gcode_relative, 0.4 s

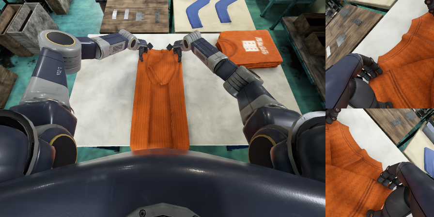R 697 -93 817, 0 0 -100, 96 26 0, 59, tips 15 10 125, 21 84 125, 4 84 125, -12 84 122, -27 86 109. L 705 123 817, 1 0 -100, -97 26 -1, 60, tips 15 -9 125, 21 -84 126, 4 -84 126, -13 -84 122, -28 -86 109. Base. Head 0 69. Camera 90 0 1452, 36 0 -93, 0 -100 0

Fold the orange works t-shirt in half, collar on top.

T1 G91 G1 X-3.5 Y-1.0 Z-0.5 A0.0 B0.0 C0.0 S20.2
T1 M100 (thumb) 1.5 31.3 -5.9
T1 M100 (index) -0.5 -17.4 -2.0
T1 M100 (middle) -0.6 -10.3 -2.1
T1 M100 (ring) 0.0 -3.9 0.0
T1 M100 (little) 0.0 -4.6 0.0
T2 G91 G1 X-3.0 Y1.0 Z0.1 A0.0 B0.0 C0.0 S16.1
T2 M100 (thumb) 1.1 -30.6 -6.2
T2 M100 (index) -1.2 16.2 -2.2
T2 M100 (middle) 0.0 10.3 -1.2
T2 M100 (ring) 0.0 6.9 0.0
T2 M100 (little) 0.0 7.1 0.0
